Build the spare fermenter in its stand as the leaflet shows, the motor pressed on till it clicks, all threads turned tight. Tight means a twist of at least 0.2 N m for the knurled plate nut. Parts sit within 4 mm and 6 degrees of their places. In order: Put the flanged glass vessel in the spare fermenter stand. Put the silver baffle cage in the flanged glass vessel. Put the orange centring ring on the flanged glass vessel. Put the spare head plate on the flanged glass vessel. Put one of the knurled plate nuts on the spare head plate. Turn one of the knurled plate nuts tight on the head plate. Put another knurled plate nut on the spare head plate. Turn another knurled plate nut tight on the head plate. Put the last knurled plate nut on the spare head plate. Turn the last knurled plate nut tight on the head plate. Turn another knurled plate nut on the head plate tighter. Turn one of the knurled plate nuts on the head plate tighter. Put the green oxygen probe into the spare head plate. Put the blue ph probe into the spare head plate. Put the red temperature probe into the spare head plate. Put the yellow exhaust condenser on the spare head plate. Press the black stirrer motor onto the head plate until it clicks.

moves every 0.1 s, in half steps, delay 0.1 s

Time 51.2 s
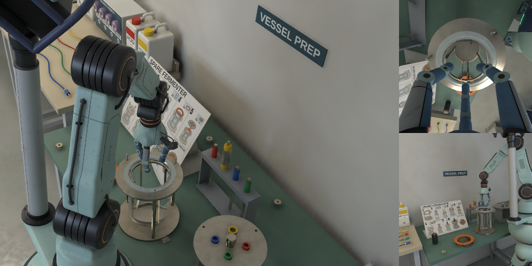C541 R480751505501600499405501468077t500451652i539523653m461523653e462629444

Rt500457478i544525476
Rt500479486i521512484m479512484
Rt500489492
hold
Rt500498497
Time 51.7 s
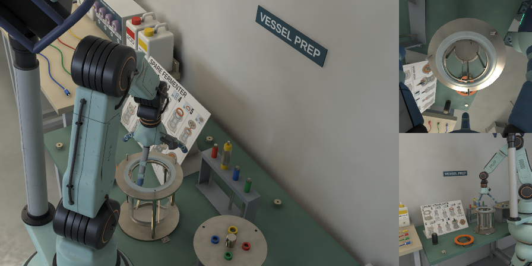C541 R480751505501600499405501468142t500391628i595554629m405555629e462629444

hold
R500494500t500509507i492495506m508495506
R497474501503500499500t500506504i493496506m507496506
R488458509507500498500t500501500i499499501m501499501
R465460528514500496500t500506505i496498502m504498502
R444476546522498497500t500505504i497499501m503498501
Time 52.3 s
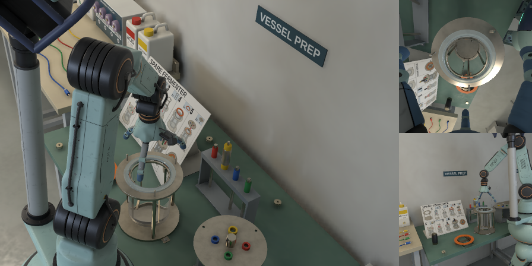C541 R479746506502600502405502468142t500396631i589551634m411551634e460628439

R431500558529498497500
R428524562530498500500t500504503i497498503m503498503
R427536563528496504500t500517508i478487511m522488511
R427538563524496504500t500500501i498499501m501500501
R427538563515496505500t500498499i502501499m498501499
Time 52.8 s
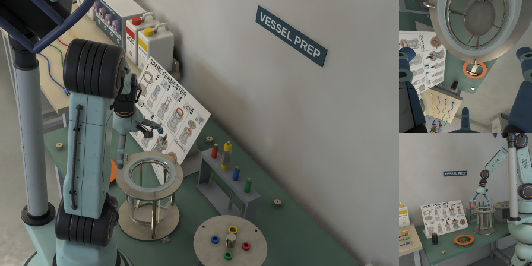C541 R461747521503597526406512468142t500405638i582548638m418547638e458628441

R427538563510494508500i509505495m491505495
R429540564507494509500t500498499
R429544564504496508500
R433552559496496505500
R441566554487496502500
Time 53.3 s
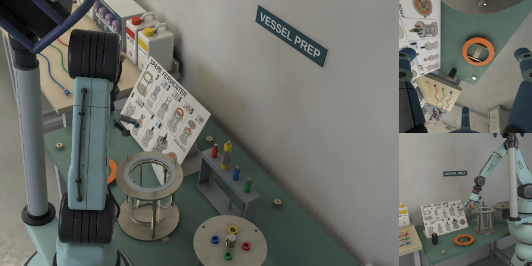C541 R441757539497594534407510465142t500403637i584548637m416548637e453634461

R453580545475496500500
R467590535466496499500
R477596524465498496500
R484598516468498495500
R492598510478498497500
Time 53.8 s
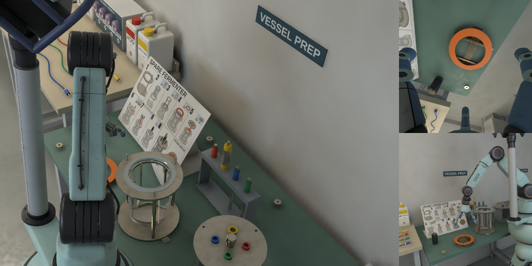C541 R430779549498600509408502461142t500403637i584548637m416549637e445651488

R496588505490500499500
R499566502496500499500
R500546500
R500522500
hold
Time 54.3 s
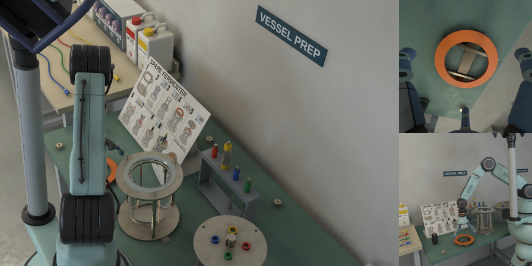C541 R428800550500600497408499460142t500403637i584548637m416549637e442668502

hold
hold
hold
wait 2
R501514498
R501530498
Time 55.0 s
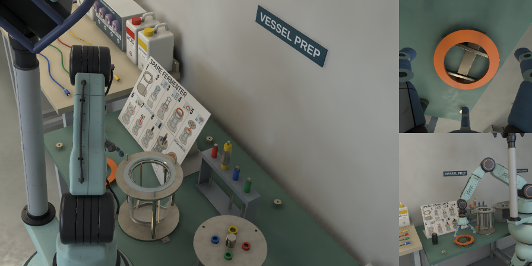C541 R428801550500600498408499460142t500403637i584548637m416549637e442668502

R501540498
R501544498
R501538498
R500530500
R500516500
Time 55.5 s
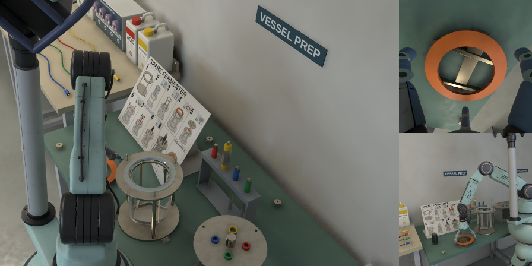C541 R429811549500600498408499460142t500403637i584548637m416549637e441675507

hold
hold
hold
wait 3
Rt500513509i490495508m510494508
hold
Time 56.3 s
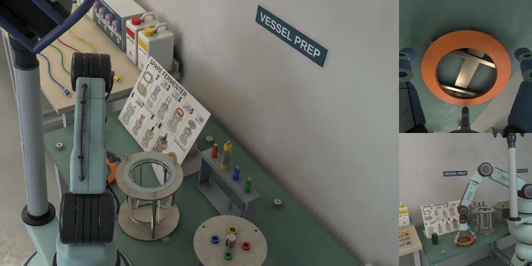C541 R429813549500600498408499460142t500403637i584548637m416548637e441676507

Rt500513508i490494508m511494508
Rt500511503i489493505m511494505
Rt500499499i496497502m503498502
Rt500502500i491495504m507495503
Rt500506502i487492506m512492505
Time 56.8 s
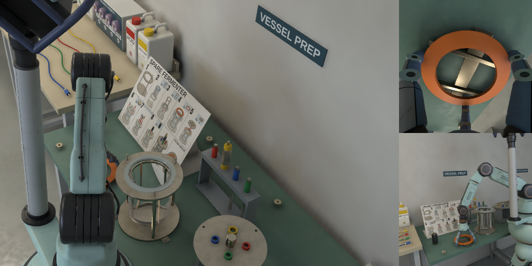C541 R429813549500600498408499460142t500414644i576544644m424544644e441676507

Rt500510503i485492506m515492505
Rm514493505
hold
Ri486492505
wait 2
R500486500
R500470500
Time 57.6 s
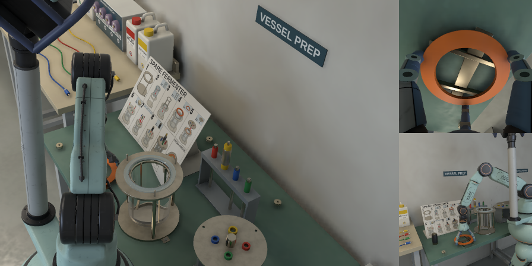C541 R429813549500600498408499460142t500415644i575543644m426543644e441676507

R500456500
R500442500t500510504i487492506m512493505
R504424499500502500500
R509408499500506500500
R514402496499510502500
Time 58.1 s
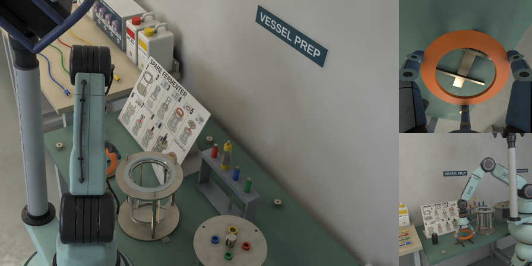C541 R429799550500600498408499461142t500415644i575543644m426543644e442666501

R520400496497512501500
R533402497498516499500
R544408496500518500500
R558420491500520500500t500511504i488492505m511492505
R572428487498522499500
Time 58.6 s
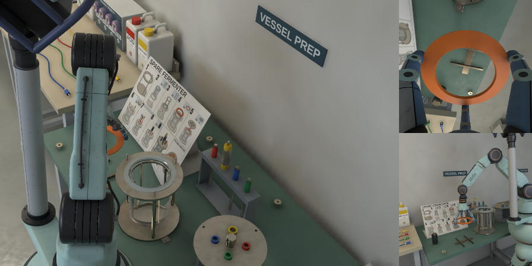C541 R436772549499600498404499473142t500415644i575543644m426543644e448650487

R584442483498522499500
R588452478498522499500
R588456467499524497500
R583458457499524497500
R573456443501522498500
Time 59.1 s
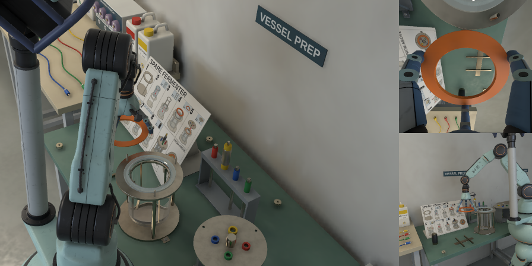C541 R458756543499600498400499495142t500415645i575543644m425542644e458641475

R560458430498522499500
R549458420498522499500
R540460415499520497500
R534470410499518497500
R528484408498518499500
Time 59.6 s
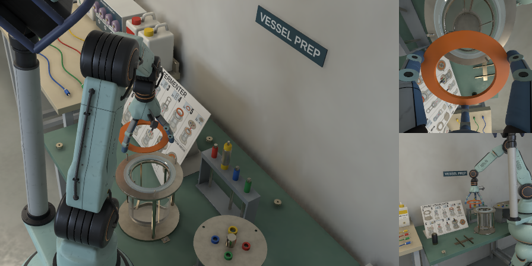C541 R474745524500600498401500516142t500415645i575543644m425542644e462632455

R522516419498516499500
R515546438498512499500i489491505m512493505
R507556467
R501546490498502499500
R501526498
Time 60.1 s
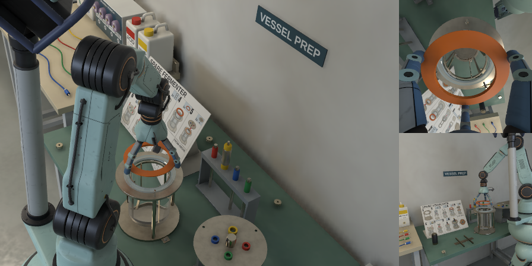C541 R480751505499600498404500528142t500415644i575543644m425543644e462629445

hold
hold
hold
Rt500512504i489493505m511492505
hold
hold
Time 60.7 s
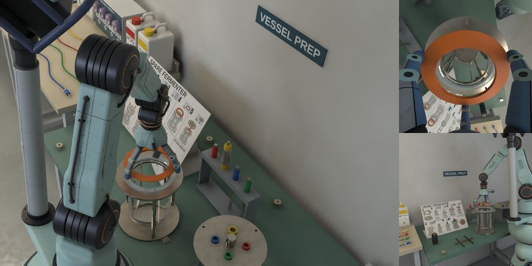C541 R480754505500600497404501528142t500415645i575543644m425542644e463630447

R500514500
R500528500
R500536500
R500536500
R500532500
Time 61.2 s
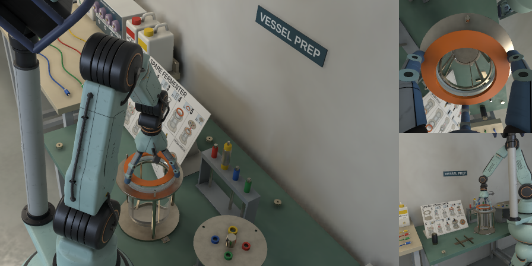C541 R480759505500600497404501528142t500415645i575543644m425543644e464631451

R500524500
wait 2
R500506500
Ri490492505m511493505
Rt500508503i492494503m508495503
Rt500503501i497498501m503498501
Rt500499499i501501499m499500499
Rt500497498i503502498m497501498
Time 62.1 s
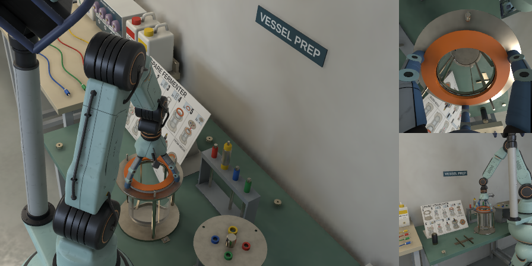C541 R480764505500600498404501528142t500415644i575544644m425543644e465633454

Rt500495497i504502497m496503497
Rt500492495i505503496m494504495
Rt500492496i505502497m494504496
Rt500495497m494504496
Rt500500501i501500500m499501500
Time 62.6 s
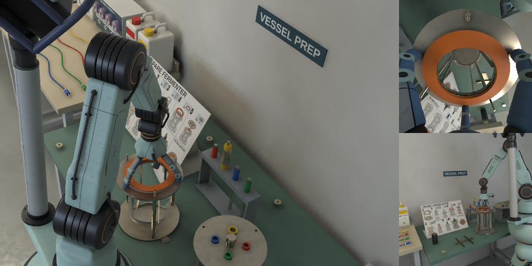C541 R480764504500600498404500528142t500406639i581547640m419546639e466633455

Rt500502501i499500500m502499501
Ri498499501m503498502
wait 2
R500478500t500505504i495497504m504498504
R501454498503500499500t500511507i489494507m510495507
R512436496510502497500t500511506m510494506
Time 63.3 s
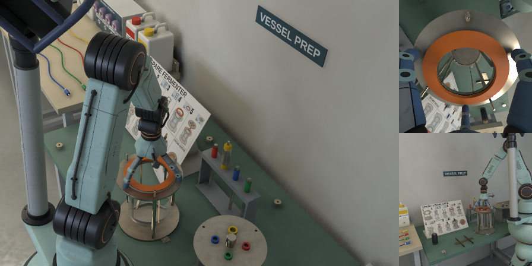C541 R480762505500600497404501528142t500407640i580546640m420546640e465632453

R530432493515502495500t500511504i489494504m512493505
R550444490521502488500t500508501i490495501m511494502
R567462485525502483500i489494500m512493500
R572478481526504481500t500503500i490494500m510494500
R573490479524504479500t500504500i490494500m510494500
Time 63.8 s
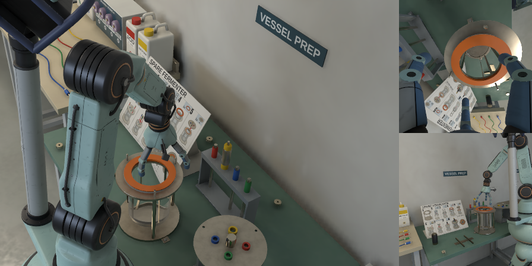C541 R490748503508599514405503530133t500423647i563537647m437537647e460628435

R577494474521504478500t500510500i490494500m510494500
R579496468516506478500t500510500i490494500m510494500
R576498463507506481500t500510500i490494500m510494500
R575498456499506485500t500508500i490494500m510494500
R570498450495508490500t500508500i490494500m510494500
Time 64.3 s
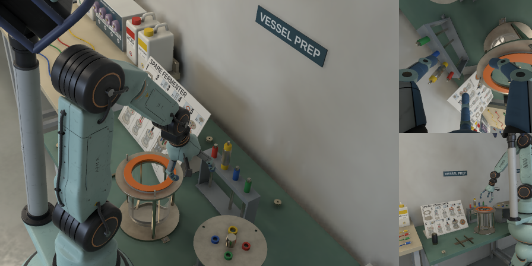C541 R511746496526592529408515535102t500435647i548528647m452528647e457627429

R568498443494508492500t500509500i490494500m510494500
R564498438493508491500t500510500i490494500m510494500
R557498433491508495500t500510500i490494500m510494500
R550498429487506502500t500509500i491495500m509495500
R545500427483506507500t500511500i496497500m505498500
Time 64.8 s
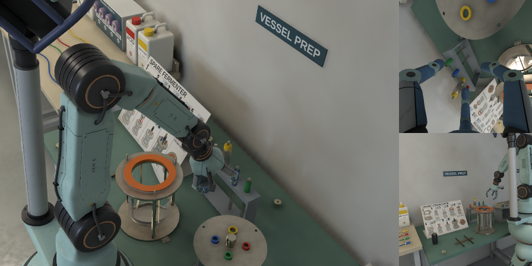C541 R529745481534591523411523540071t500449647i534520647m466519647e457627430

R541500425480506514500t500512500i496498500m504498500
R535502425479506522500t500512500i498499500m502499500
R529508428482506528500t500505499i492496498m507495498
R525516428482504528500t500518494i476486489m524486489
R521534435484504528500t500506498i494497498m506497498
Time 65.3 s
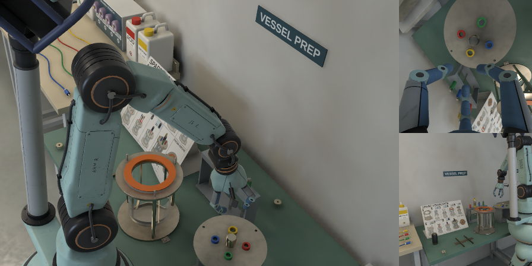C541 R538745461519598507410515542050t500465647i527516646m473516646e464628432

R517550445489504526500t500501501i507504502m493504502
R512554466493502519500t500494503
R505546487497502509500
R499526497m496502501
R498508499498500499500
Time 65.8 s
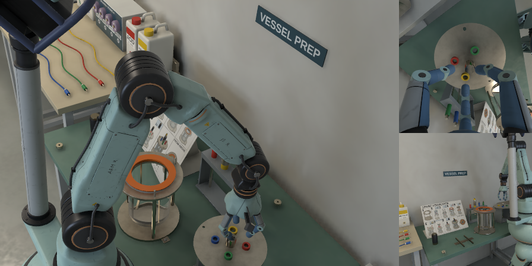C541 R542756449500600499410500543046t500469646i527515646m473515646e482633436

hold
hold
hold
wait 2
R494498506
R488498511
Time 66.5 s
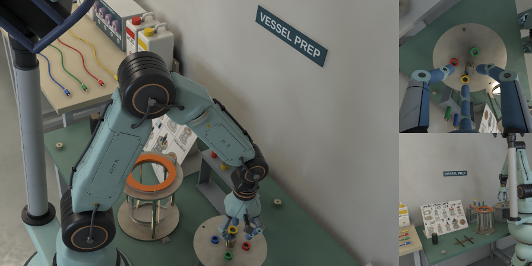C541 R542757449500600498410501543048t500468646i528516646m472516646e482633436

R485500512
R488500509
R492500504
R497500501
hold
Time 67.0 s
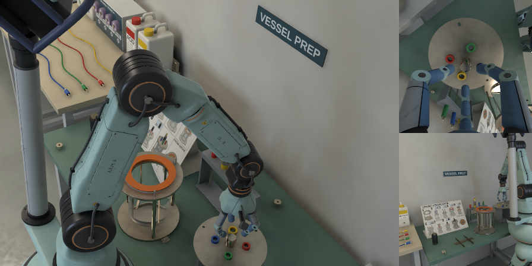C541 R539757451500600498410501543048t500468646i528516646m472516646e480632436

hold
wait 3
R500514500
R500530500
R500540500
R500544500
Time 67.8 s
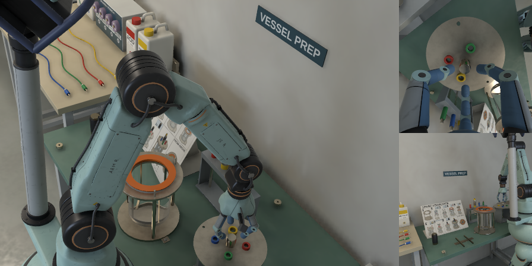C541 R539760451500600498410501543048t500468646i528516646m472516646e483633437

R498540499
R498530499
R500516500
hold
hold
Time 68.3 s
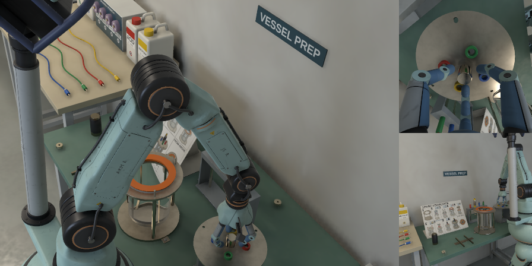C541 R538768451500600498410501543048t500468646i528516646m473516646e489636439

hold
Rm499501502
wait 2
Rt500505500i496498500m503499501
Rm503498501
hold
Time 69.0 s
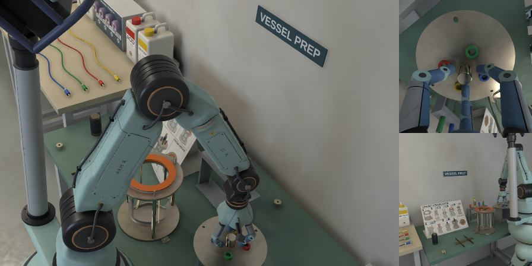C541 R538768451500600499410501543045t500470646i526515646m473515646e489636439

Rt500505500i496498500m503498500
Rt500505500i497498500m504498500
Ri497498500m504498500
Ri497498500m503498500
Rt500499500i497498500m503498500
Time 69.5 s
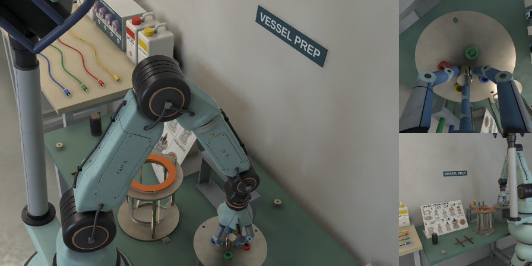C541 R538769451500600498410501543033t500477647i521513646m478513646e489636439

Ri497498500m503498500
Ri496498501m503498501
Rm503498501
Ri496498500m504498500
Rm505497500
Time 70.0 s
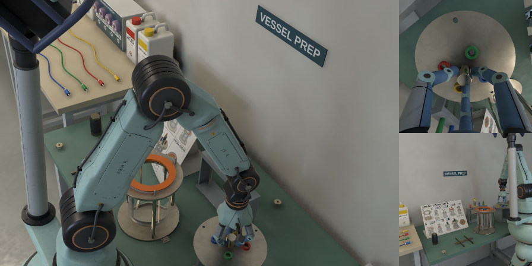C541 R538769451500600498410501543028t500475647i517510647m482511647e489636439

Ri499499499m505497500
Rm505497500
Rt500515494i480488489m518489489
Rt500529484i465480473m533481472
Rt500529484i464479471m534480470
Rt500532480i462478465m536478465
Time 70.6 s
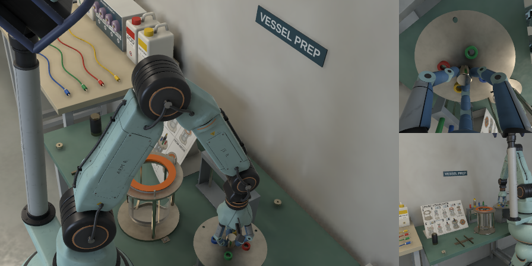C541 R538769451500600498410501543021t500478646i515509646m487508647e489636439

Ri462477464m536478464
Rt500533479i461477463m537477463
Rt500536476i458475457m540475457
Rt500536475i458474455m540475455
Rt500538472i456473451m542474451
R500494500t500541469i455472446m543473446
R500474500
R500448500
R500420500i455472445
R498396499
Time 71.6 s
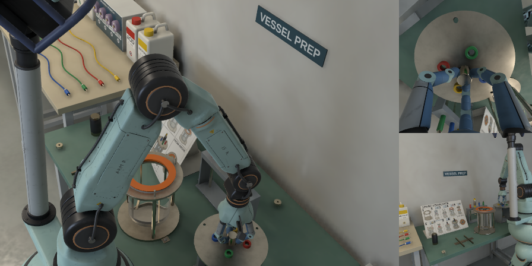C541 R539765451500600498410501543020t500479645i514509646m488508646e486635438

R498392499
R498400499
R498404499
R498404499
R497404501
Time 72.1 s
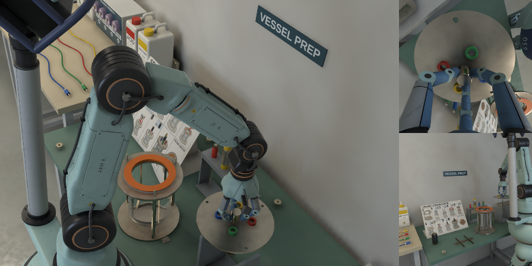C541 R538740451500600498410501543020t500479645i514509646m488508646e469629433

R492406504
R475408523
R453418543
R432440561
R422460572502498501500
